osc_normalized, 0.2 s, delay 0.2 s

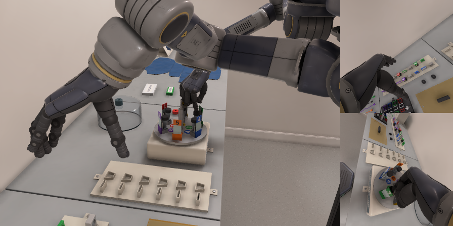R 386 -261 150, 1 0 -100, 50 87 1, 0, tips 21 44 81, 18 42 122, 7 44 74, -10 40 67, -23 38 60. L 496 345 358, 0 0 -100, -100 0 0, 96, tips 15 12 123, 21 -106 124, 4 -106 125, -13 -107 122, -28 -104 102. Base. Camera 302 710 612, 16 -88 -44, -98 -18 1

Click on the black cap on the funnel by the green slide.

[0.000, -0.004, 0.049, 0.000, 0.000, 0.000, 1.00, 0.000, 0.000, 0.000, -0.005, 0.014, 0.004, 0.000, 0.000, 0.000, 0.000, 0.000, 0.000, 0.000, 0.000, 0.000, 0.001, -0.004, 0.000, 0.000, 0.000, 0.000, -1.00, 0.000, 0.000, 0.000, 0.000, 0.000, 0.000, 0.000, 0.000, 0.000, 0.000, 0.000, 0.000, 0.000, 0.000, 0.000, 0.000, 0.000, 0.000]
